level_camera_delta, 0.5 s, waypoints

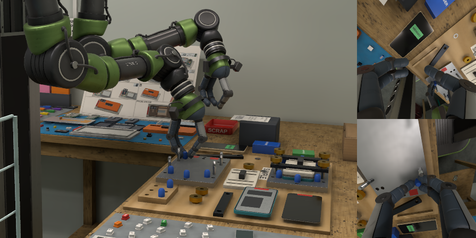R 30 372 1431, 0 100 0, -92 0 40, 6, tips 0 -12 145, 12 11 147, -12 11 146. L 112 282 1590, 0 100 0, 47 0 -88, 28, tips 0 23 129, 12 -22 130, -12 -22 130. Base. Camera 411, 1 20 98, 100 -3 0

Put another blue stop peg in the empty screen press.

R500488500500500500512t500494500i500507500m500506500 L500500500500500500501t500500500i500500500m500500500 B500500500
